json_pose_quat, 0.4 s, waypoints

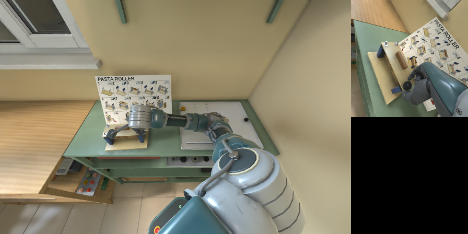R 485 -107 124, 0 -2 -100, 100 -2 0, 21, tips 16 22 124, 16 71 125, 7 44 68, -10 41 60, -22 41 55. Base. Head -39 50. Camera 113 -52 619, 50 -40 -77, -63 -78 0
{"arm": {"position": [0.485, -0.107, 0.124], "rotation": [0.008, 0.713, 0.701, -0.006], "gripper": 0.021, "thumb": [0.016, 0.022, 0.124], "index": [0.016, 0.071, 0.125], "middle": [0.007, 0.044, 0.068], "ring": [-0.010, 0.041, 0.060], "little": [-0.022, 0.041, 0.055]}, "base": [0.000, 0.000, 0.000], "head": [-0.680, 0.874]}

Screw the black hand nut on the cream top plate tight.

{"arm": {"position": [0.485, -0.107, 0.125], "rotation": [0.002, 0.676, 0.737, -0.012], "middle": [0.007, 0.044, 0.073], "ring": [-0.010, 0.040, 0.065], "little": [-0.022, 0.040, 0.059]}, "base": [0.000, 0.000, -0.001]}
